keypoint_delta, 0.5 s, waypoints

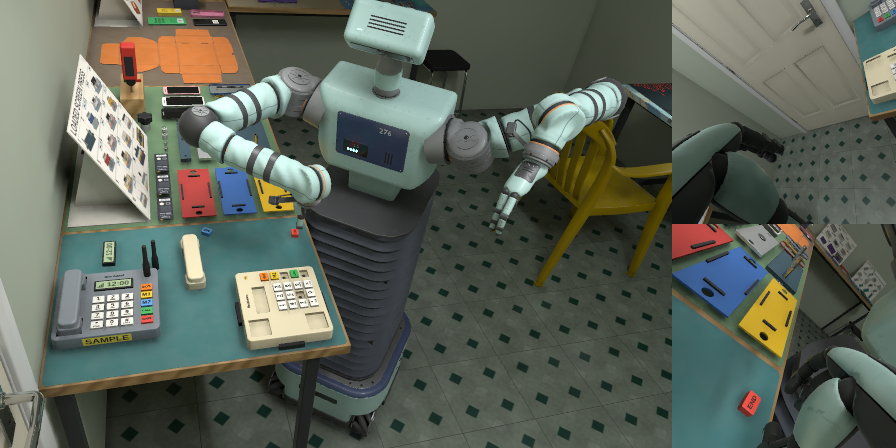R 7 868 1118, 0 100 -1, -3 1 100, 20, tips 14 17 90, 14 62 92, 5 37 62. L 395 620 871, 0 100 0, 57 0 82, 81, tips 13 10 103, 18 -89 104, 3 -90 105. Base. Camera 933, 7 61 79, 99 -11 0

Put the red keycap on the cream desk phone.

R496502521504501503497500502t500500501i500500500m500500501 L500500500i500500500 B500500500
